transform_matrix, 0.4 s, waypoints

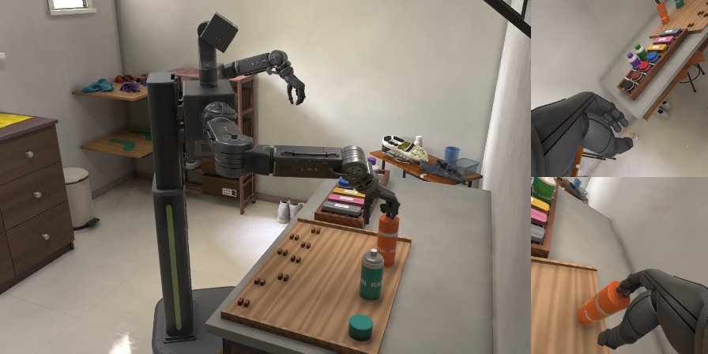R 462 -560 160, 4 0 -100, 97 25 4, 62, tips 13 3 105, 20 77 105, 5 78 104, -8 34 55, -18 33 50. L 428 333 273, 0 -1 -100, -71 71 -1, 15, tips 13 -25 105, 20 -53 105, 5 -54 105, -9 -34 55, -18 -33 50. Base. Camera -15 -1639 734, 15 92 -37, 99 -16 0
right matrix: -0.253 0.967 0.036 0.462 0.967 0.253 0.004 -0.560 -0.005 0.036 -0.999 0.160; gripper: 0.062; thumb: 0.013 0.003 0.105; index: 0.020 0.077 0.105; middle: 0.005 0.078 0.104; ring: -0.008 0.034 0.055; little: -0.018 0.033 0.050
left matrix: -0.705 -0.709 0.004 0.428 -0.709 0.705 -0.006 0.333 0.002 -0.007 -1.000 0.273; gripper: 0.015; thumb: 0.013 -0.025 0.105; index: 0.020 -0.053 0.105; middle: 0.005 -0.054 0.105; ring: -0.009 -0.034 0.055; little: -0.018 -0.033 0.050
base: 0.000 0.000 0.000

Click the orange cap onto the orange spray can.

right matrix: -0.256 0.967 0.005 0.492 0.967 0.256 0.000 -0.553 -0.001 0.005 -1.000 0.167; gripper: 0.059; index: 0.020 0.076 0.105; middle: 0.006 0.074 0.106; little: -0.017 0.033 0.049
left matrix: -0.705 -0.709 0.002 0.430 -0.709 0.705 -0.005 0.330 0.002 -0.005 -1.000 0.273; thumb: 0.012 -0.025 0.104
